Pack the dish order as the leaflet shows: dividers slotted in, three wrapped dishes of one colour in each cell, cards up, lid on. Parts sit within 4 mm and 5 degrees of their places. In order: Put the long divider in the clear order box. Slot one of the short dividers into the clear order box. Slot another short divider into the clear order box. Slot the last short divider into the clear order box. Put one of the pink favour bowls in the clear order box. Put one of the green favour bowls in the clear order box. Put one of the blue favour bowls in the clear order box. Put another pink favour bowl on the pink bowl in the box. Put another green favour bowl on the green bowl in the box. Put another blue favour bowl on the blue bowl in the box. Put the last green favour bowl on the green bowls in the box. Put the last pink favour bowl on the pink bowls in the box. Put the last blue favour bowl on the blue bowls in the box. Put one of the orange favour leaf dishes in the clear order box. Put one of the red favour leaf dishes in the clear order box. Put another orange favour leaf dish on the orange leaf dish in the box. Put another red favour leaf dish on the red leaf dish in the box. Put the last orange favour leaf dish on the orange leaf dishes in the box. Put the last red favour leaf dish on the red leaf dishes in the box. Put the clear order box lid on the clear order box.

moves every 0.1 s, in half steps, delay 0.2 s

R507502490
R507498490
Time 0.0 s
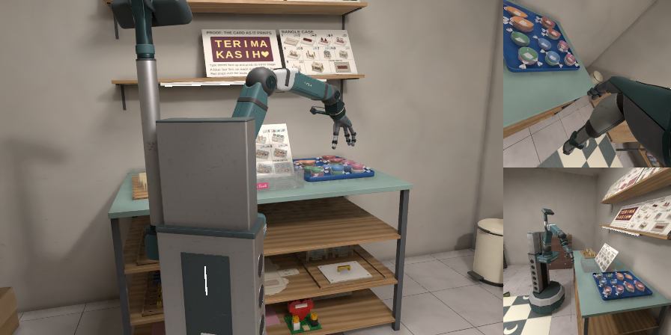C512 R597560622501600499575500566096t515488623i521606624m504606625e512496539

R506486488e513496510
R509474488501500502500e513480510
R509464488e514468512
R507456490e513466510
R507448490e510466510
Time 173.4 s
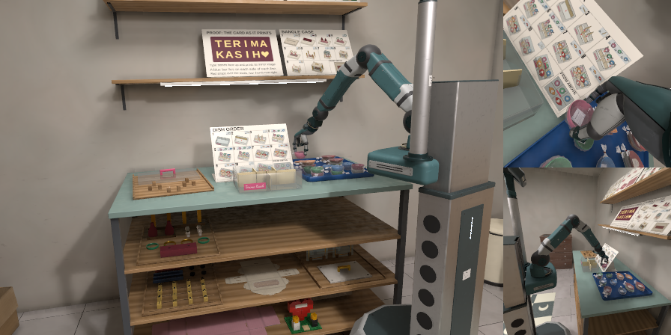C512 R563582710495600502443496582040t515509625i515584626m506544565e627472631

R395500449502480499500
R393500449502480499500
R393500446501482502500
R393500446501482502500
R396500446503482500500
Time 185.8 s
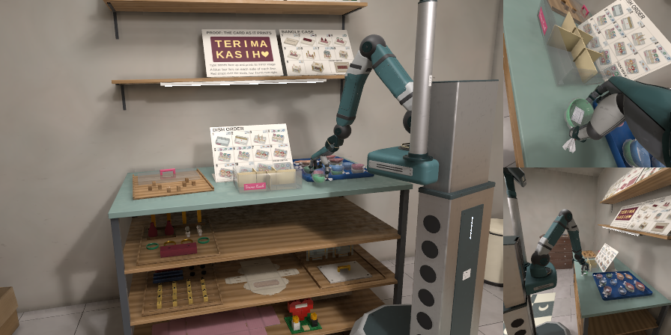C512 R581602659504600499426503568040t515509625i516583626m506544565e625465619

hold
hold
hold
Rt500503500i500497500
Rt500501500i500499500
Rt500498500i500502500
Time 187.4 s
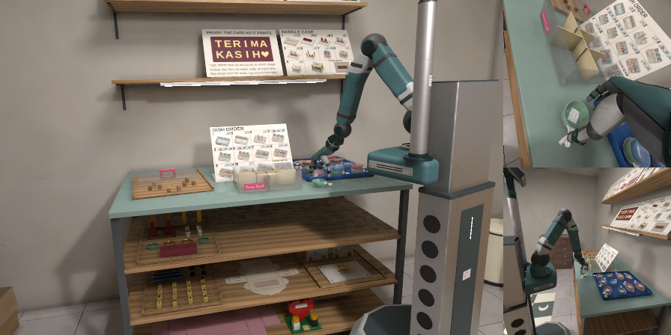C512 R582599656506600496426507567049t515503625i515591626m506543573e627463617

R537492444476500475500
R532494450479500479500
R522496460485500484500
R512498473490500490500
R505500486496500495500
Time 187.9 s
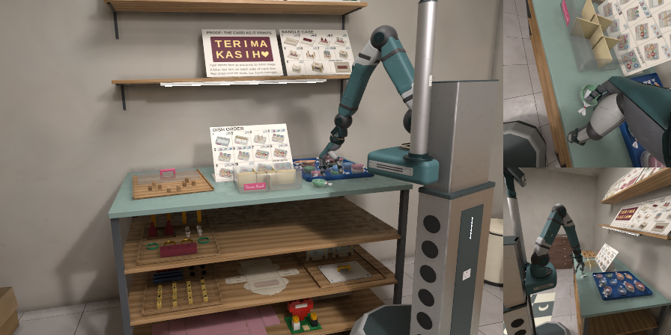C512 R592595644524595479430532564050t515503625i515591626m506543574e634458609

hold
hold
R499504496
R499518496
R499536496
R500546497
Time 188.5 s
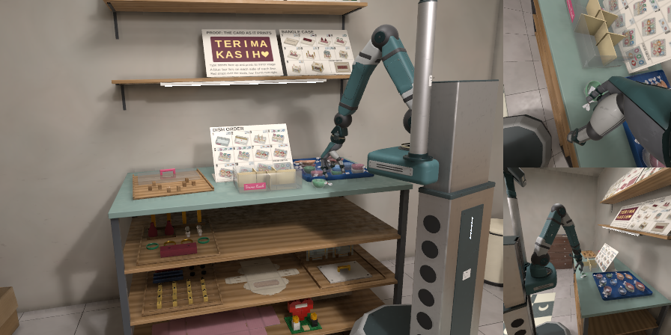C512 R594595641528593475431537562050t515503625i515591626m506543574e634457609

R504548499
R515532513502500499500
R526512528503498498500
R526502538505498496500
R520500543
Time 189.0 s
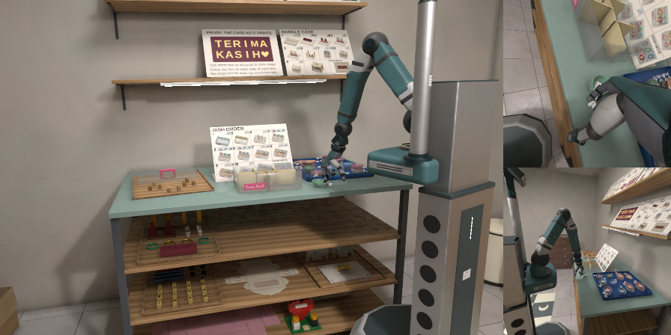C512 R596605643528593475432538562050t515503625i515591626m506543574e628463616

R510500543503498498500
R505500536
R503502520
hold
hold
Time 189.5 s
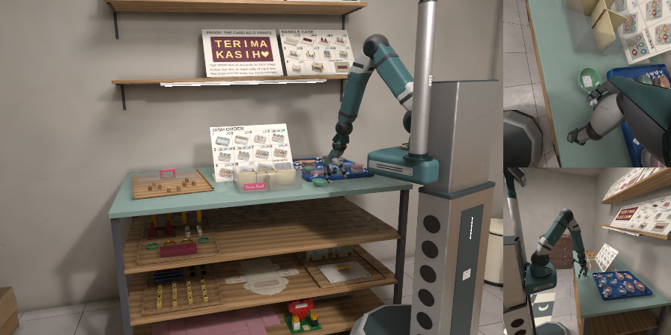C512 R600605653531593478431538562050t515503625i515591626m506543574e630464621

hold
R498500504
R495500519500502500500
R492502529500504500500
R488502527
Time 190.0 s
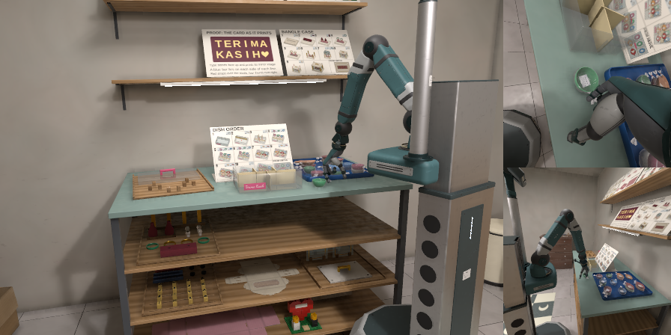C512 R600605656531592478432538562050t515503625i515591626m506543574e630464622

R492496516
R500482500
R498468491505500504500
R483458491510500510500
R465462494516502518500
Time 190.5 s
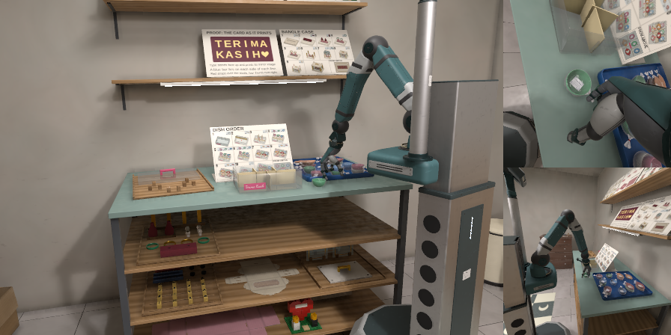C512 R598602661530593478433538564050t515503625i515591626m506543574e631465623

R452476497520502523500
R448488495522502526500
R449494496522502526500
R456496496518502524500
R467498493513502517500
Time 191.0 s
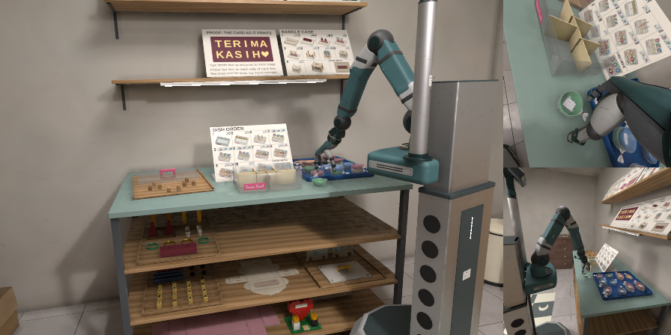C512 R588595661515599491429517568050t515503625i515591626m506543574e633460615

R478500494507500510500
R490500493504500505500
R495500494
hold
hold
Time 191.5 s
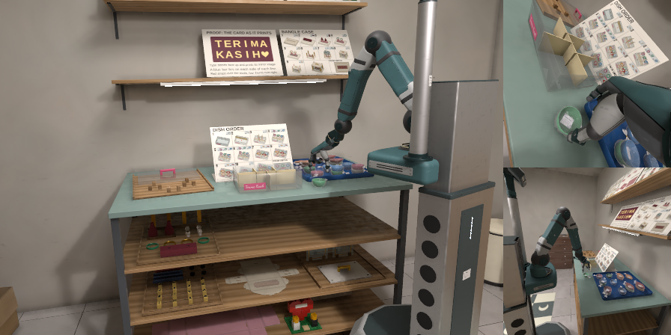C512 R581595662501600501428500570050t515503625i515591626m506543574e630461615

R498510494
R498524494
R499538496499500498500
R499550496
R499548496
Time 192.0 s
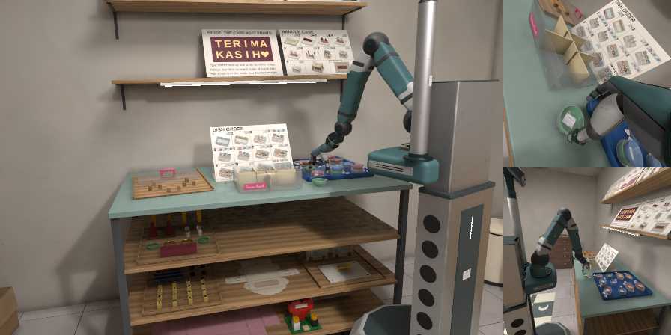C512 R581597661501600501428500570050t515503625i515591626m506543574e629462617

R499538496
R499524496
hold
hold
hold
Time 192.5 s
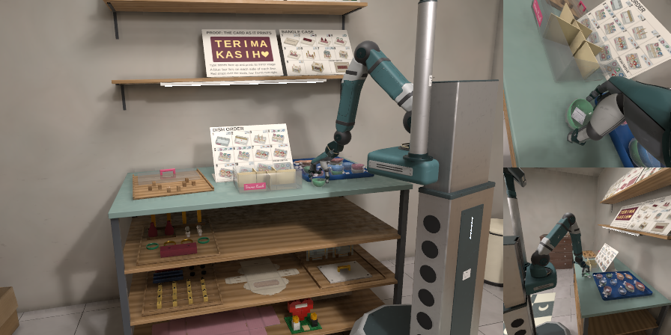C512 R581607662502600501428501570050t515503625i515591626m506543574e622469623

Rt500503500i500497500
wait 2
Rt500503500i500497500
hold
Rt500503500i500497500
Rt500503500i500497500
Ri500497500
Rt500499500i500502500
Rt500502500i500498500m500500499
Rt500505500i500495500m500500497
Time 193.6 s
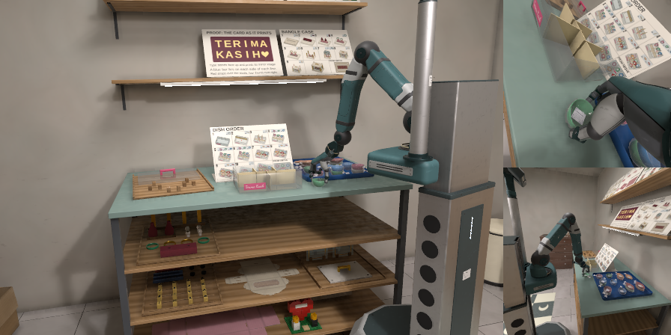C512 R581607662501600501428500570041t515508625i515585626m506543574e622469623

hold
Rt500506500i500494500m500500497
R499492496m500500497
R499476496m500500497
R498454494m500500497
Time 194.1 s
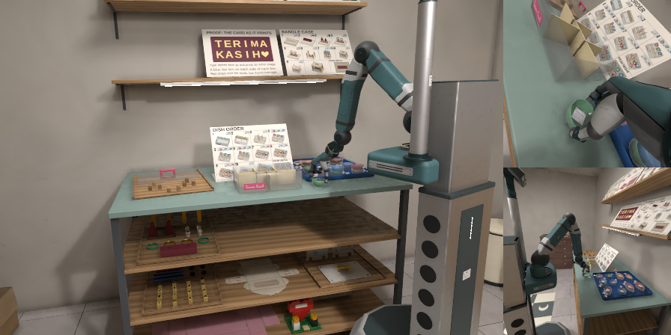C512 R581607662501600501428500570040t515509625i515584626m506544571e622469623

R496434495m500500497
R482426499500498500500m500500497
R456434509500494500500
R429450516500492500500
R409468522500492500500
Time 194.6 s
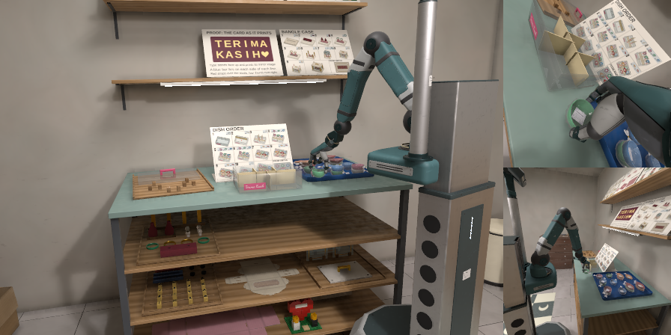C512 R580594662501600501428500569040t515509625i515584626m506544566e630461615

R400480524498492501500
R400486524500492503500
R399488522501494502500
R399490522500494503500
R396494522500494503500
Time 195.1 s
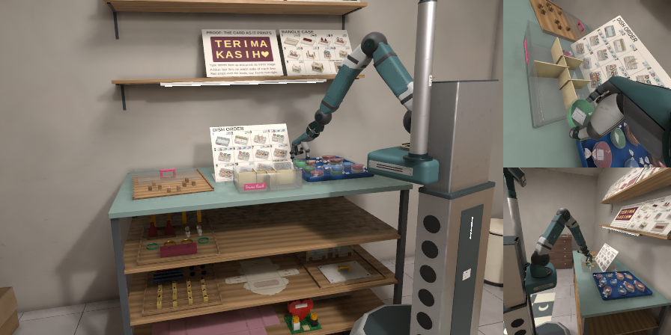C512 R557585669501600500423501564040t515509625i515584626m506544565e625463615

R397496524501494502500
R401496523501496502500
R409498520500498503500
R423500514501498502500
R443500508501498502500
